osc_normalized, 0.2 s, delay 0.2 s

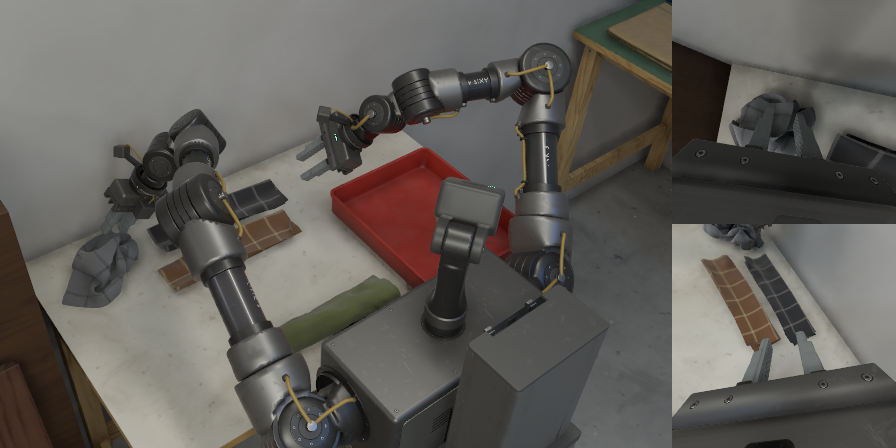R 553 -107 148, 51 49 -71, 86 -37 36, 35. L 706 249 59, 29 48 -83, 4 -87 -49, 29. Base. Camera -474 658 1212, 56 -46 -69, -61 -79 3

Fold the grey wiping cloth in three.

[0.000, 0.000, 0.000, 0.000, 0.000, 0.000, 0.37, 0.011, 0.023, -0.037, 0.001, -0.010, -0.002, 0.48, 0.000, 0.000, 0.000]
